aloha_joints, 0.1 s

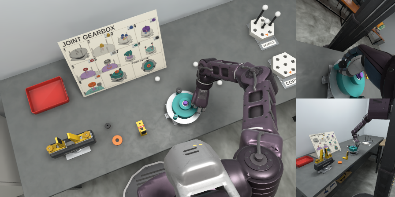R joints 60 37 -114 57 -60 69 34, 370 -244 101, 0 0 -100, -89 45 0, 22, tips 12 22 105, 20 56 106, 5 55 106, -8 33 55, -18 33 50. Torso joints 926. Base. Camera 101 61 1207, 31 -9 -95, -28 -96 0
[1.041, 0.642, -1.988, 0.998, -1.039, 1.210, 0.599, 0.27, 0.012, 0.022, 0.105, 0.020, 0.056, 0.106, 0.005, 0.055, 0.106, -0.008, 0.033, 0.055, -0.018, 0.033, 0.050, 0.926, 0.000, 0.000, 0.000]

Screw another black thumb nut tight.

[1.043, 0.639, -1.990, 0.995, -1.041, 1.214, 0.598, 0.07, 0.013, 0.032, 0.102, 0.019, 0.052, 0.104, 0.005, 0.052, 0.104, -0.008, 0.033, 0.054, -0.018, 0.033, 0.049, 0.926, 0.000, 0.000, 0.000]
